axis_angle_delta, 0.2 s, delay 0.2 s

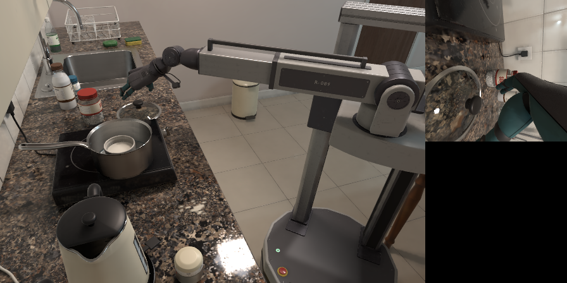R 209 -851 99, -31 -57 -76, 87 -49 1, 93, tips 15 -10 122, 24 104 119, 6 105 123, -9 31 78, -18 33 70. Camera 1042 -100 654, -72 -36 -59, -45 89 0

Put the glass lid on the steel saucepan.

position: 0.2 -0.1 -1.8; gripper: 8.9; thumb: 0.0 0.7 0.0; index: 0.0 -0.6 0.2; middle: 0.0 -0.6 0.0; ring: 0.0 0.0 -0.1; little: 0.0 0.0 0.0
